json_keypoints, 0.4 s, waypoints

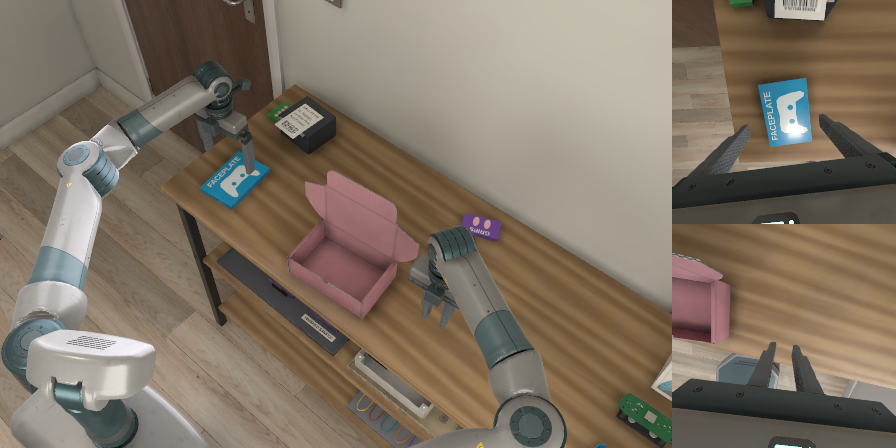R 631 -237 137, 0 0 -100, 1 -100 0, 30. L 738 441 95, 0 0 -100, 2 -100 0, 128. Base. Camera -5 -458 1362, 47 35 -81, 59 -81 -1
{"right": {"points": [630.5, -237.6, 256.5, 630.4, -212.5, 136.5, 631.0, -262.5, 136.5]}, "left": {"points": [737.7, 440.5, 215.2, 739.7, 367.0, 95.0, 736.2, 515.0, 95.5]}, "base": [0.0, 0.0, 0.000]}

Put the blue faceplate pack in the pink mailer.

{"right": {"points": [630.3, -237.7, 256.5, 630.2, -212.5, 136.5, 630.8, -262.5, 136.5]}, "left": {"points": [737.5, 435.7, 139.9, 739.5, 362.1, 19.7, 736.0, 510.1, 20.2]}, "base": [0.0, -0.2, 0.000]}
